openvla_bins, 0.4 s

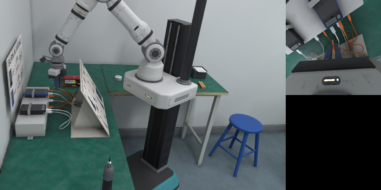R -467 -41 1486, -11 89 45, 21 -42 88, 9. Base. Camera 828, 13 -89 -44

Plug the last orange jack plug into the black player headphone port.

136 168 68 138 67 98 1 128 128 128
